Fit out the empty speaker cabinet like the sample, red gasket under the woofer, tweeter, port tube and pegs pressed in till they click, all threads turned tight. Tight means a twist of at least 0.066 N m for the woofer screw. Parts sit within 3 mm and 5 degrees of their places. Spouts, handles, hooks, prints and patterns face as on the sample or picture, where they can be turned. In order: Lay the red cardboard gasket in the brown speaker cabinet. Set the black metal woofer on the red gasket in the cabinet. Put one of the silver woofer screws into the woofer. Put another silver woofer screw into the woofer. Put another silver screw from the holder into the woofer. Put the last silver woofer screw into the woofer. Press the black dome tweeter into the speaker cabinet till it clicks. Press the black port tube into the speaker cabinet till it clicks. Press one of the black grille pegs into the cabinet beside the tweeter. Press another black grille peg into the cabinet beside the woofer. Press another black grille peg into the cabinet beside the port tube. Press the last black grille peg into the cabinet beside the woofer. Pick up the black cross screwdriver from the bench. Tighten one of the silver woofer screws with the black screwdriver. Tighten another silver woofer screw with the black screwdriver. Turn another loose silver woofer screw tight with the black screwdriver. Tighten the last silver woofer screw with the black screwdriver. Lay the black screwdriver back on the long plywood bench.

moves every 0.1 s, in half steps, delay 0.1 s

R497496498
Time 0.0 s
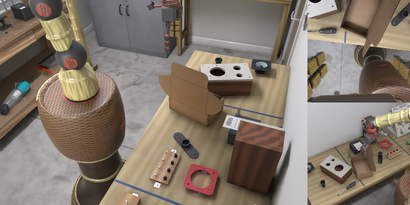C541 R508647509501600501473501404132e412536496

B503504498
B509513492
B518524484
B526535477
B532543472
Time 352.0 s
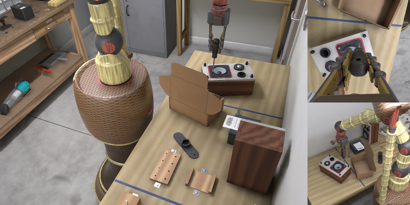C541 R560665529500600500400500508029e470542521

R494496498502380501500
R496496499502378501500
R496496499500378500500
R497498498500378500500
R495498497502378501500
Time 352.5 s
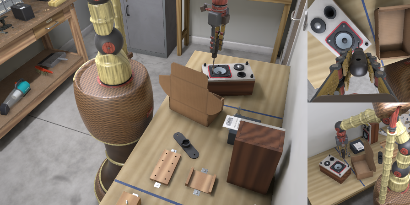C541 R559665529500600500450499414029e469542522

R495496497502380501500
R498496496502380501500
R498496496502378501500
R498498496500378500500
R498496499500380500500
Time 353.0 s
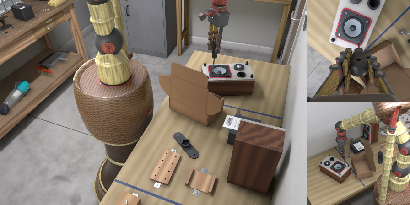C541 R559665529500600500556500417029e469542521

R498496499500380500500
R499496497502380501500
R499496497502390501500
R498498499503408499500
R498504499501446498500
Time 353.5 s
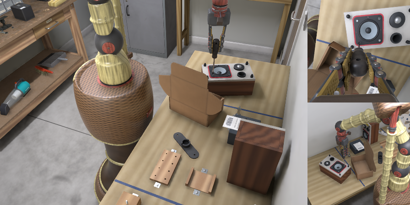C541 R560665529500600500600500508029e470542521

R496512499500486500500
R496510499500534500500
R496508499500574500500
R496510499500602500500
R496510499500616500500
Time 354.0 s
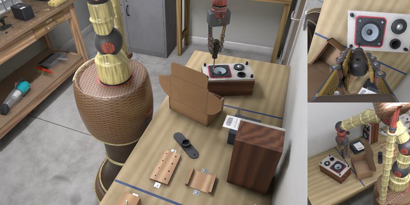C541 R560666529500600500599500488029e471542521

R493510500499622497500
R493510500499624497500
R493510500501624498500
R496510499500624500500
R494510501500624500500
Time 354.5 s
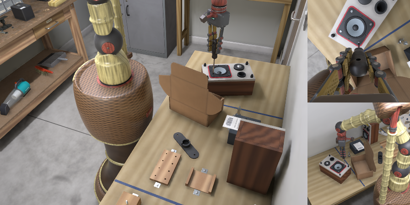C541 R559666529500600500534500406029e470542521

R494510501500624500500
R494510501498624499500
R494510501500624500500
R496510499500624500500
R496510499501624498500
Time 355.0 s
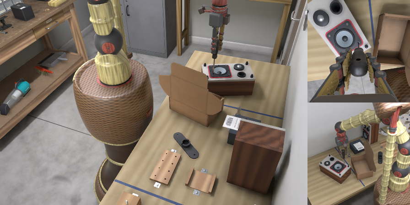C541 R560666529500600499430500429029e471543522

R496510499500624500500
R496510499500624500500
R496510499500624500500
R496510499498624499500
R497510498498624499500
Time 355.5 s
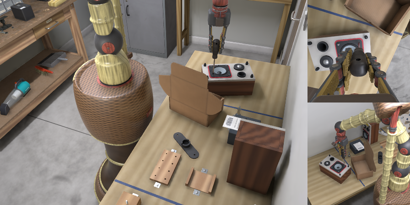C541 R560666529500600500406500533029e471543522

R497510498500622500500
R495510497501612498500
R495510497501594498500
R494510498500558500500
hold
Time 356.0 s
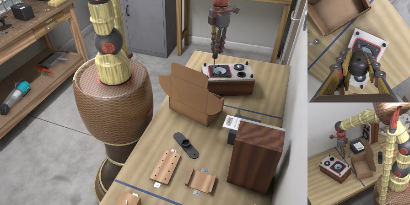C541 R560666529500600500473500596029e471543521

hold
hold
R494502498
R494494498500496500500
R493492500500464500500
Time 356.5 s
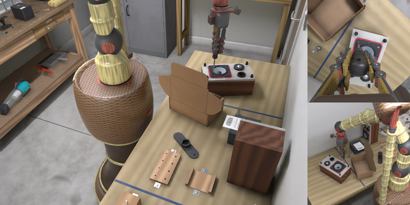C541 R560666529500600500475500597029e471543521

R494492501500428500500
R494494501502400501500
R494496501502386501500
R496496499502380501500
R494496501502380501500
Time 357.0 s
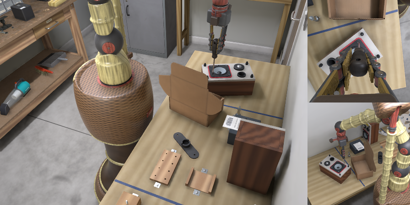C541 R560665529500600500409500541029e470542522

R494496501502380501500
R494498498502378501500
R494498498502378501500
R494496498502378501500
R494496498501378503500
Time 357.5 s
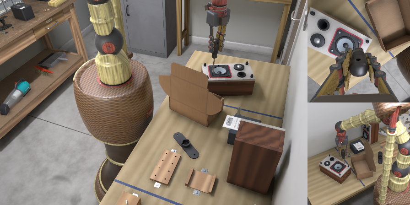C541 R559665529500600500423500436029e469542521

R495498497501380503500
R498498496502380501500
R496498495502378501500
R498498496502378501500
R498498496500378500500
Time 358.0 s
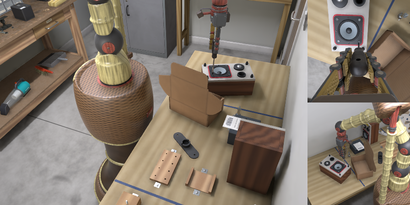C541 R559665529499600500524500403029e470542521

R498498496501378498500
R498498496503380499500
R499496497502380501500
R498496499500380500500
R500496500500390500500
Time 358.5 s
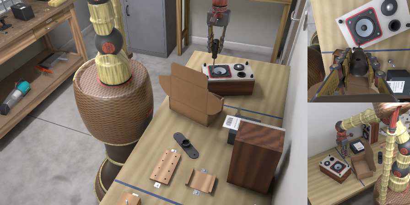C541 R560666528500600500598500479029e470542521

R498498499500408500500
R498504499501446498500
R497512498501486498500
R496510499500534500500
R496510499500574500500
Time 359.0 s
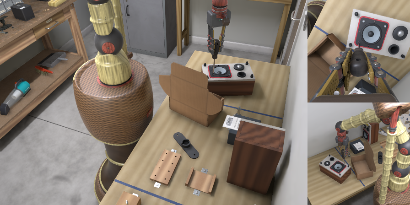C541 R560666528500600500599500513029e470542521

R496510499500602500500
R494510498500616500500
R493510500500622500500
R493510500498624499500
R493510500498624499500
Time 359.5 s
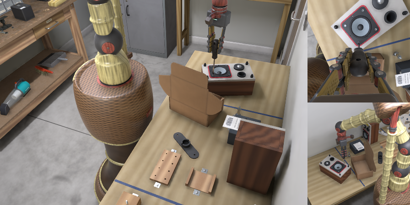C541 R559666529500600500562500422029e470542521

R493510500500624500500
R494510501500624500500
R494510501500624500500
R494510501498624499500
R494510501498624499500
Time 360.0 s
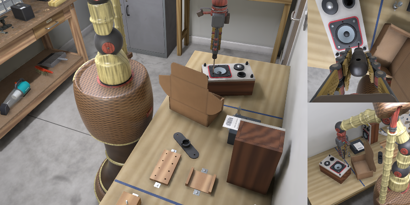C541 R559666529500600500457500410029e470542522

R494510501500624500500
R496510499500624500500
R497510501500624500500
R497510501500624500500
R497510498500624500500
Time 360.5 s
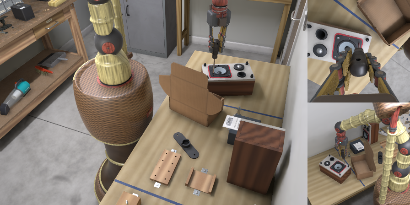C541 R560666529500600500400500500029e471543522

R497510498500624500500
R497510498500624500500
R495510497498622499500
R495510497498610499500
R495510497500594500500
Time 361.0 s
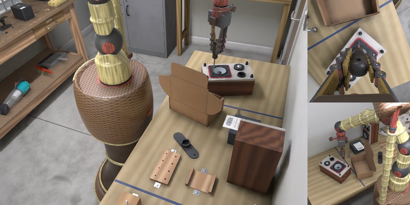C541 R560666529500600500453500588029e471543521

R494510498500558500500
hold
hold
hold
R496502499
R496494499500496500500
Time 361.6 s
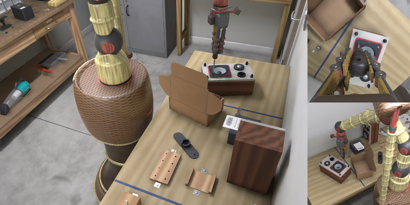C541 R560666529500600500476500597029e471543521

R496494499502464501500
R493494500502428501500
R493494500502400501500
R492494502502386501500
R494496501502380501500
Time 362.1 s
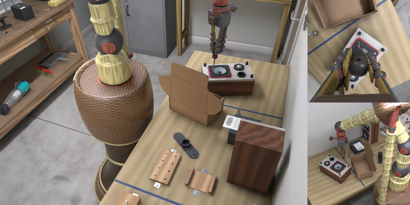C541 R560666529500600500427500568029e470542521

R494498501502380501500
R496498499502380501500
R494496498502378501500
R494496498501378503500
R494496498501378503500
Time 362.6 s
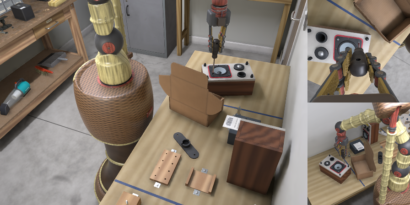C541 R559666529500600500407500464029e470542521

R494498498501378503500
R495498497502380501500
R495498497502380501500
R495498497501378503500
R495498497501378503500
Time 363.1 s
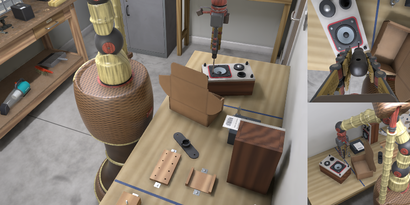C541 R559666529500600500491500400029e469542521

R498498496501378503500
R498498496502380501500
R498496496502380501500
R498496496502378501500
R498496499502380501500
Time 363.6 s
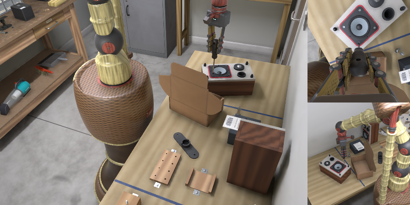C541 R559666528500600500586500449029e470542521

R500498500500392500500
R500498500500408500500
R498504499500444500500
R497512498500486500500
R496512499500536500500
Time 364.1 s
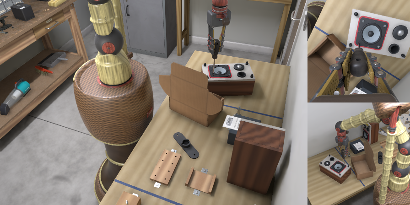C541 R560666528500600500597500523029e470542521

R494514498500574500500
R494514498500602500500
R494514498500616500500
R493514500500622500500
R493514500500624500500
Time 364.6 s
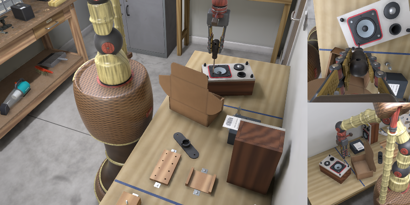C541 R560666528500600500585500447029e471542521

R492514502498624499500
R493514503498624499500
R494514501500624500500
R496514499500624500500
R494514501500624500500
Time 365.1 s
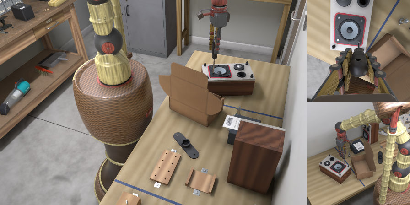C541 R559666529500600500489499401029e471543522

R494514501498624499500
R494514501498624499500
R496514499500624500500
R496514499500624500500
R496514499500624500500
